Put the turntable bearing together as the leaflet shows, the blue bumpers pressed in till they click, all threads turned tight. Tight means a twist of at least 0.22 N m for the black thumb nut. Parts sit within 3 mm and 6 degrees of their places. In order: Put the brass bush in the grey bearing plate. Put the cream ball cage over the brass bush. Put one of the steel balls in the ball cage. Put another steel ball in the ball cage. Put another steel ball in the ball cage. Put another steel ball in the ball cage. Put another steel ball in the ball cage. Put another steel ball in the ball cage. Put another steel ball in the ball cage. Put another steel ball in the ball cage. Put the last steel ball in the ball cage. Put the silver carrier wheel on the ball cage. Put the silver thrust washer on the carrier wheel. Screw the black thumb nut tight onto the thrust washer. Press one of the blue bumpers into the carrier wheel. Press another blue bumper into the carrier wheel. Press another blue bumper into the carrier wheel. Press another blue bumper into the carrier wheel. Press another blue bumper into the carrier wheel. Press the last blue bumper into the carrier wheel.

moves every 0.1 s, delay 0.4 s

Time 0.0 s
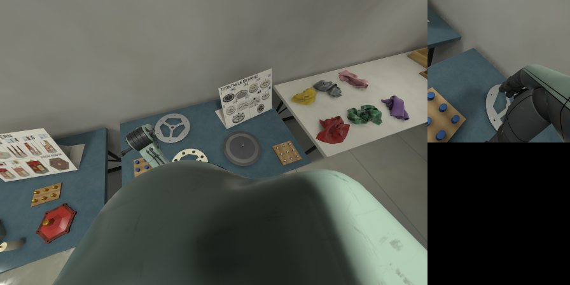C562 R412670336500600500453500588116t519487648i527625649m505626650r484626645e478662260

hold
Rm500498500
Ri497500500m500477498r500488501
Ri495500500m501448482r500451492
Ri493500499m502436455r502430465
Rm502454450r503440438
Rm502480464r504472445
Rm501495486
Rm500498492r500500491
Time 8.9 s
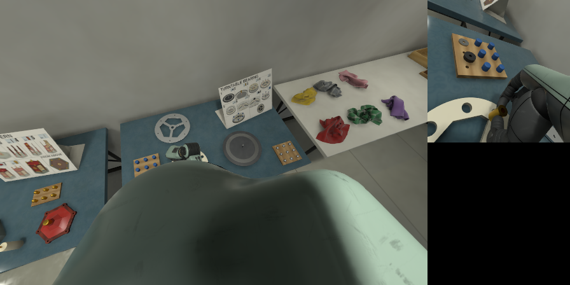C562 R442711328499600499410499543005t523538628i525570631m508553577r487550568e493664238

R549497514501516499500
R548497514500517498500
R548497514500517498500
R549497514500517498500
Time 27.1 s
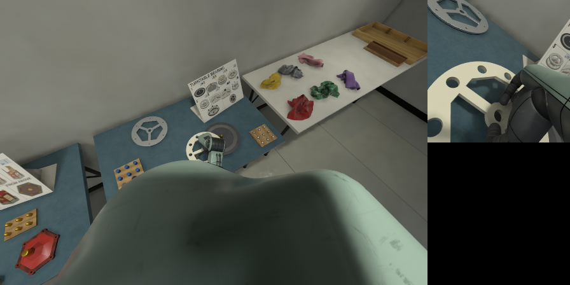C562 R484707348502600496459504591024t523525630i523582631m508554576r486552567e491664240

R516495517501517499500
R516494516500517500500
R517494517500517500500
R517495517500517499500
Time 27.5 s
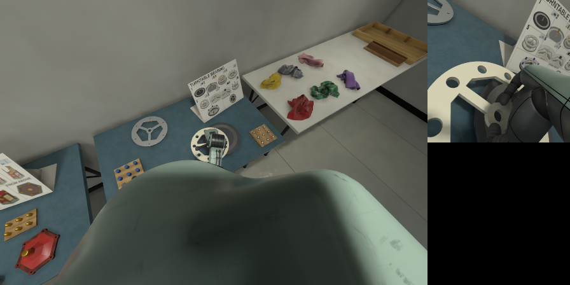C562 R491705355500600496485504599024t523525630i523582631m508554576r486552567e491664244

R516495517501517499500
R516495516501517499500
R516495516500517500500
R515499515500515500500t497512494
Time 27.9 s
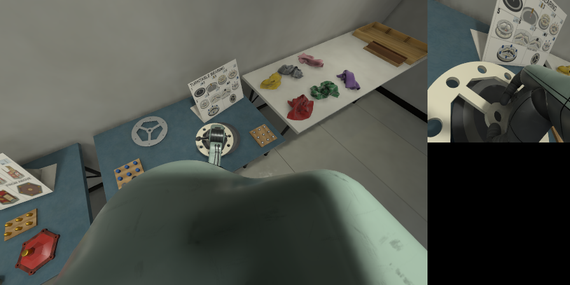C562 R499704363499600496512504599024t523525630i523582631m508554576r486552567e492664250

R513502514500513499500
R510506511500510499500
R507508507500508500500
R504507504501506500500
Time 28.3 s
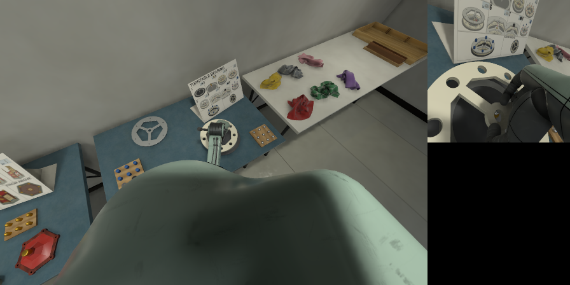C562 R506702371498600497538504593024t523525630i523582631m508554576r486552567e492663258

R502505502501503499500
R501502500500501499500
hold
hold
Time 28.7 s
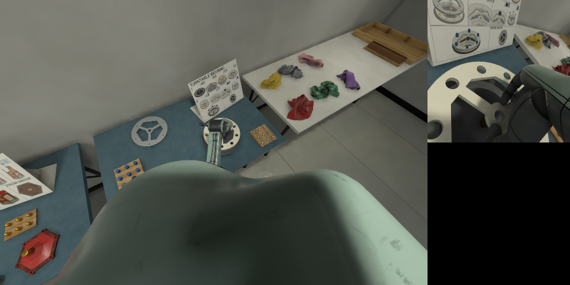C562 R510706375498600497551504586024t521525630i523583631m508554576r486552567e493662264

R499501500500499501500
R499503500499497502500
R500504500498496503500
R500504500
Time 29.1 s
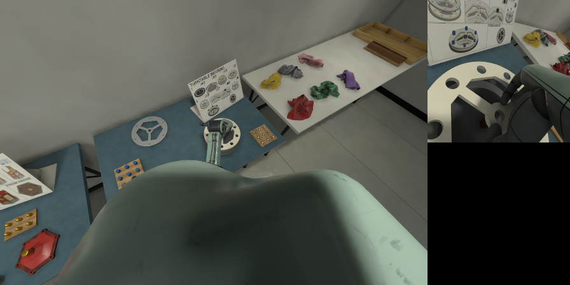C562 R511707375498600497553503585024t521525630i523583631m508554576r486552567e493662264

R500504500
R500504500
R500504500
R500504499
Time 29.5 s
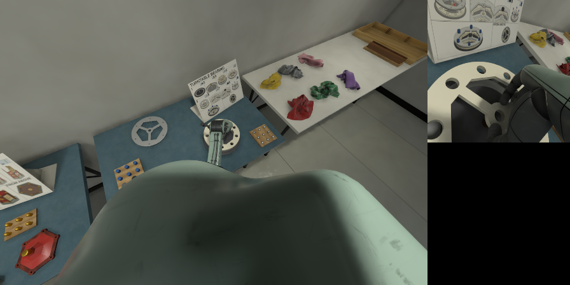C562 R510709375495600495549507587024t521525630i523583631m508554576r486552567e493662265

R500503500
R500503500
R500504500
R500505499
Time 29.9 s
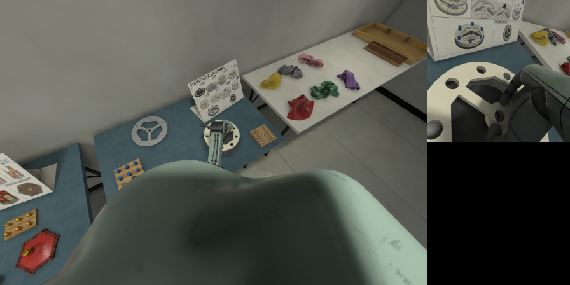C562 R510711375495600495549507587024t521525630i523583631m508554576r486552567e493662265

R500504499
R500504500
R500504500
R500504500
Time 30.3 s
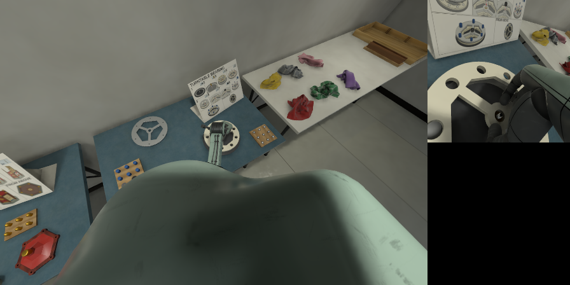C562 R510713375495600495549507587024t521525630i523583631m508554576r486552567e493662264

R500504500
R500504500
R500504500
R500504499
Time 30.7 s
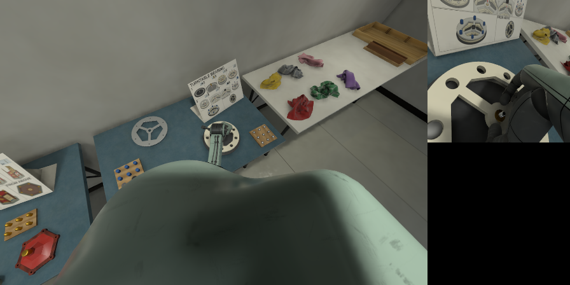C562 R510716375495600495549507587024t521525630i523583631m508554576r486552567e493662264

R500504499
R500504500
R500504500
hold
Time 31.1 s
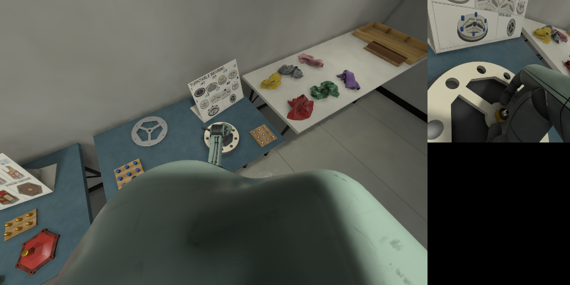C562 R510718376495600495549507587024t521525630i523583631m508554576r486552567e493662264

hold
R500503500t499507497i502490496
Rt500501500i500498500
Rt500499500i500501500
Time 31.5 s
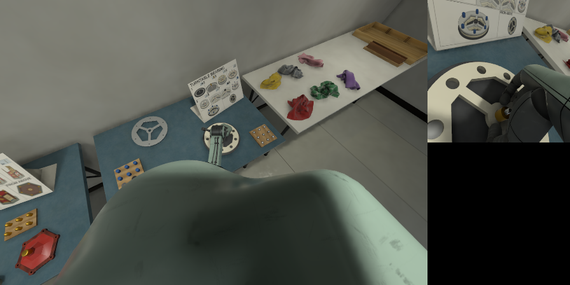C562 R510720376495600495549506587024t521526630i523583631m508554576r486552567e493662264

R500502500
R500501499t500498500i500502500
R500498499t500498500
R500489499t499495501i499504500
R499479500t499495504i499507501m500499505r500498505
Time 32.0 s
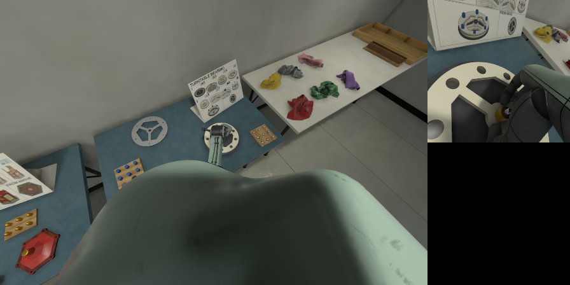C562 R510720376495600496549506587024t521525630i522583631m508554576r486552567e493662265

R499473500t500498502m500498509r500499506
R500472500t501501499m500498509r500499506
R500483500m500500507r501499507
R500495500m500501505
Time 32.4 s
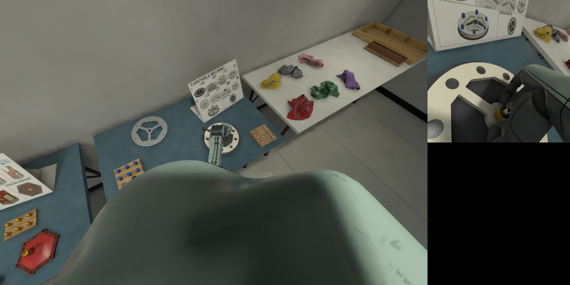C562 R510718375495600495549506587029t521522630i522585631m508554576r486552567e493662264

Ri500499500r500499505
hold
B501500500
Rm500500501 B508500504
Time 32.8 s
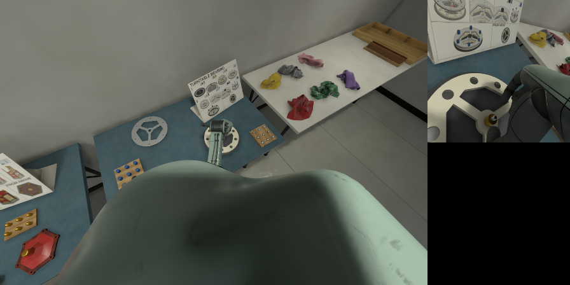C562 R510708375495600496549506587032t521521631i521591632m508552586r486550575e493662265

B521500510
R499501502 B534501518
B543501524
B546501524
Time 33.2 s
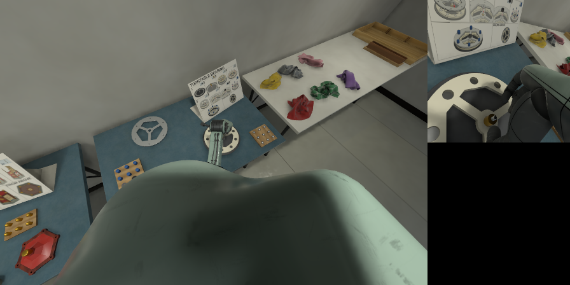C562 R510708375495600495549506587032t521521630i521591632m508553589r486549579e493662265

B544501522
B536501519
B525501513
hold
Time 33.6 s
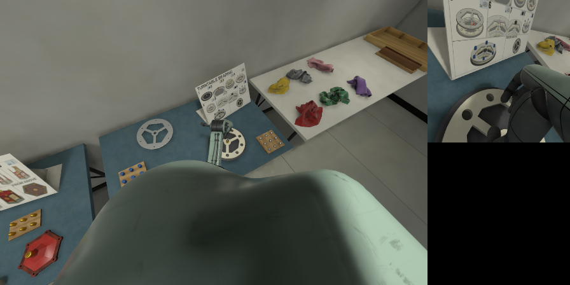C562 R510708375495600495549506587032t521521630i521591632m508553590r486549580e493662265

hold
hold
hold
hold
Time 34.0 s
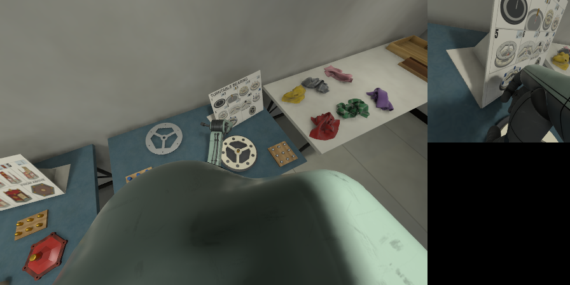C563 R510708375496600495549507587032t521521630i521591632m508553590r486549580e494662264

hold
hold
hold
R511500496t500502498i500499498
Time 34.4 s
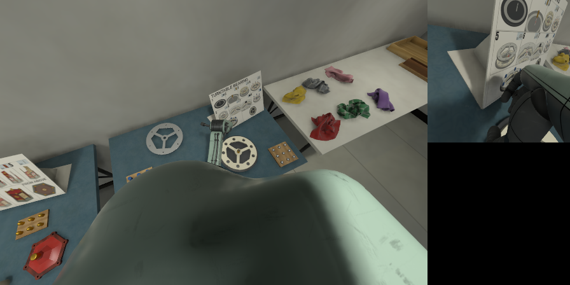C562 R510707376495600495549506587032t521521630i521591632m508553590r486549580e493662266

R522502494t501506498i501495498
R531503492t501509499i501492499
R538503490501501499500t501510500
R544503487t500507500i501495500
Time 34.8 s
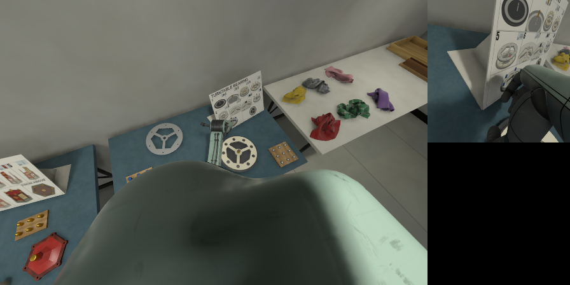C562 R510708375495600495549507587032t521521630i521591632m508553590r486549580e493662265

R546503486501500499500t500501500i501496500
R546503487501500499500
R545504488501501499500t500500499i500498500
R545503488t500499499i500498499
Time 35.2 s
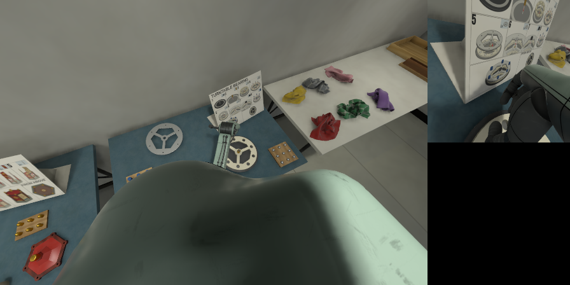C562 R523709372496600496549506587020t522530629i523583631m508553590r486549580e496662263

R546503487500501498500t500504499i500495498m500500498r500500498
R546503487t500502500i499500500m499500500r501500500
R546503487501500498500t500503499i500498499m500500499r501500500
R546503487t500500501i500503501m500500501
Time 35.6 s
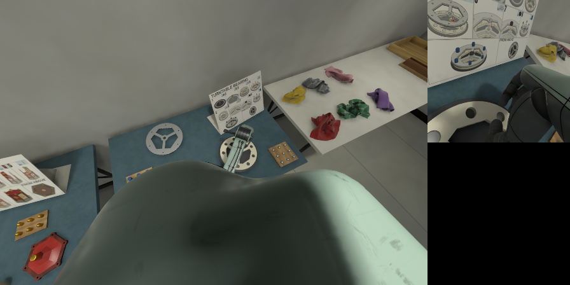C562 R544710366496600497550504587016t522531629i523579631m508553590r486549580e499662262

R546503488501501499500r500500501
R546503488t500499501
R545503488501501498500
R541503488
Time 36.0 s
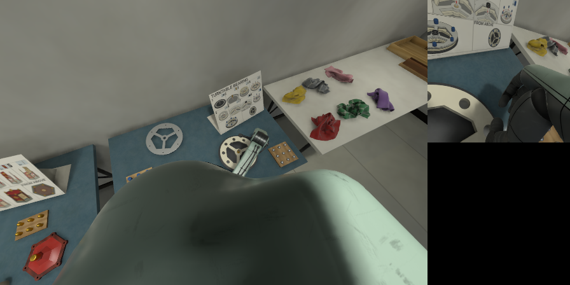C562 R565712361498600498550503586012t522534628i523577630m508553589r487549579e505661264

R536502489
R529501492
R520501494
R510501497
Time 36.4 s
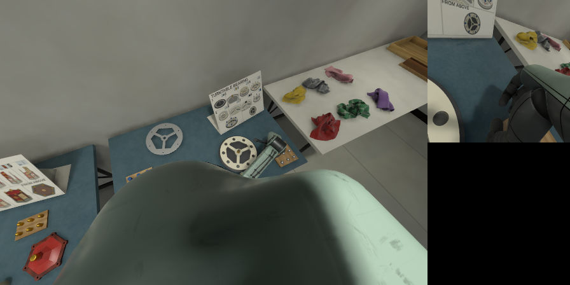C562 R586713355499600500551501586013t522534629i524579630m508553589r487549580e514659267

R503500499
hold
hold
R498510501
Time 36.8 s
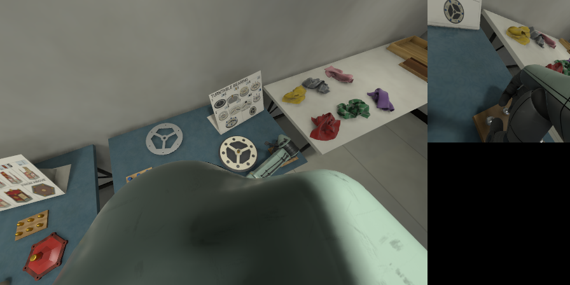C562 R599714351499600500551501586014t522534629i524579630m508553589r487549580e521657269

R497520501501500499500
R497521500
R499516500
R500508500
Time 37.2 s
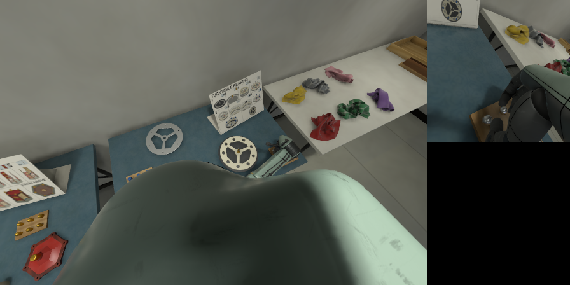C562 R600714351500600500551500586014t522534629i524579630m508553589r487549580e522656269

hold
hold
Rt500502500i500498500
Rt500505500i500495500
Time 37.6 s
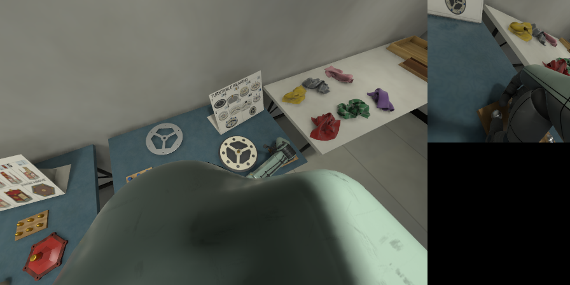C562 R599723351500600500551500586014t522534629i524579630m508553589r487549580e521657269

hold
Rt500499500i500495500
Ri501495500
Ri501495500
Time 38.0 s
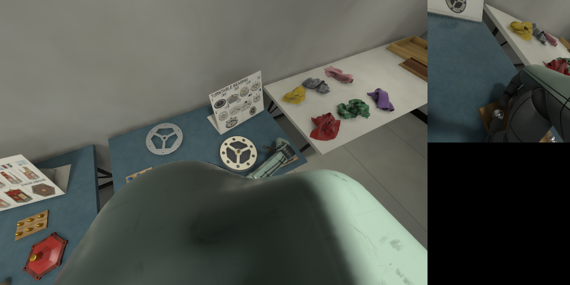C562 R599723351500600501551499586013t522534629i524579631m508553589r487549580e521657269

Ri501495500
Rt500501499i500499499
Rt500504498i500498498m500500498r500500498
Rt500506498i500497497m500499496r500500496
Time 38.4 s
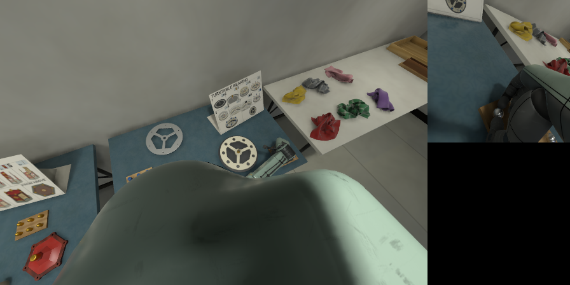C562 R599723351500600501551499586009t522535629i524573631m508553589r487549580e521657269

Ri501496498
R500493500t501505499i501494498m500500496r500500496
R498485500m500500496r500500497
R489478499500499500500m500500496r500500497
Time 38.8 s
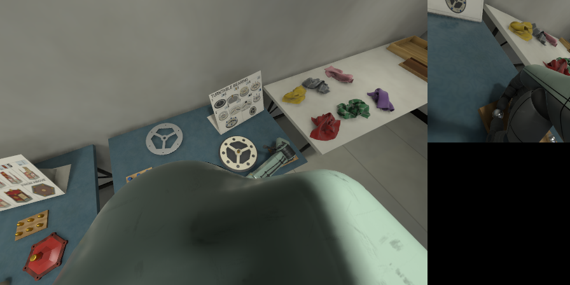C562 R599723351500600501551499586008t522535628i524570630m508553589r487549580e521657269

R477476498499496500500t500506498i501494498m500500496r500500497
R463482497499493500500m500500496r500501497
R453490497500492501500
R448494496500491501500i501494497m500500497r500501497
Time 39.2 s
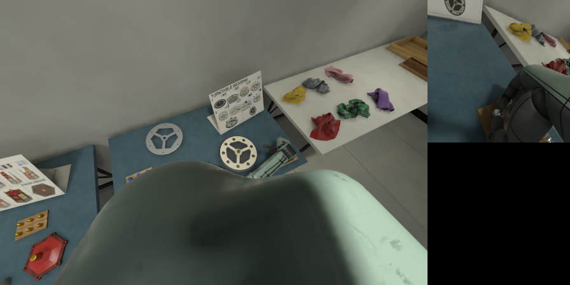C562 R599720351501600501551499586005t522537629i524570630m508552584r487549574e520657268

R448494496500491500500
R448494497500491501500m500501498r499501497
R447494497500490501500
R447493497500490501500
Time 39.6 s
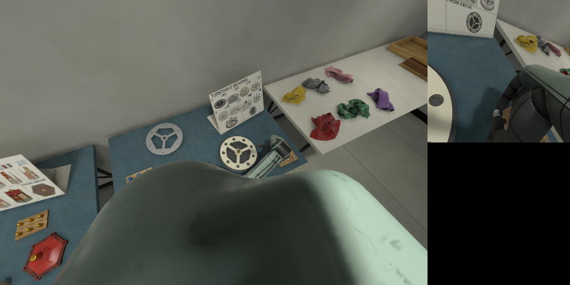C562 R584712350501600500544499590005t522537629i524569631m508552579r487550571e511661263

R448494496499491501500
R448494496499491501500
R448494497500490501500
R448494497500490501500
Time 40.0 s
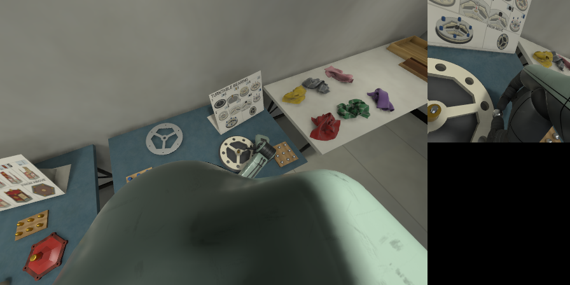C562 R561709349501600501530499595005t522537629i524569631m508553576r486551568e499663254

R448495496500491502500
R452505497500491502500
R458517497500492501500
R474527498
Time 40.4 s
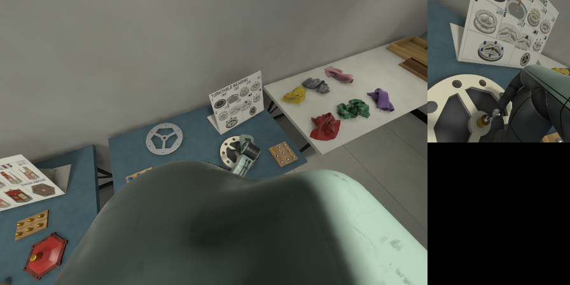C562 R537706347502600500517500599006t522537629i524569631m508553576r486551567e491664245

R491531500
R499525500500499501500
R500515500
R500507500
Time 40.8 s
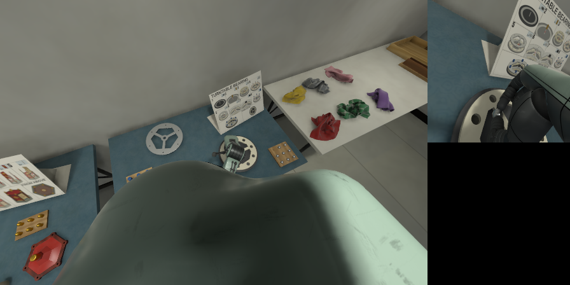C562 R516708345501600500504500600006t522537629i524569631m508553576r486551567e488664236

hold
hold
hold
R500501500t501504498i501495497r500501500
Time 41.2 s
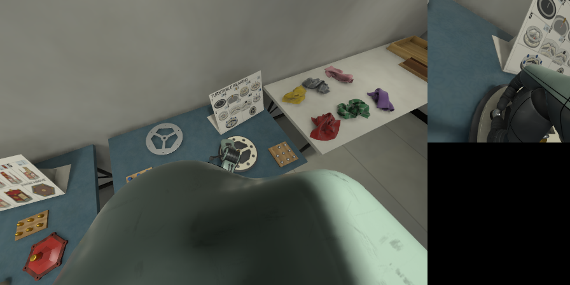C562 R514719345501600500502500600006t522537629i524569631m508553576r486551567e487664234

Rt500501499i500498499r500501500
Rt500499500i500501500r500499500
R500499500r500499500
R500493501t500499500i500501500
